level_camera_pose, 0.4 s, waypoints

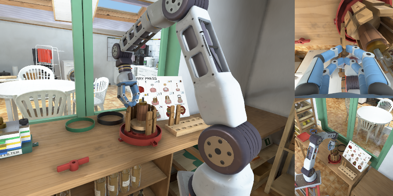R -61 246 737, 23 90 -36, 84 0 54, 4, tips 19 -9 146, 18 10 146, -18 5 145, -18 -6 145. Camera 437, 2 28 96, 100 -7 0
R485561434523590464584500554004t500500500i500500500m500500500r500500500

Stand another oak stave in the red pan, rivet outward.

R487562435523591465584500554000t500512495i500482492m500484492r500516492
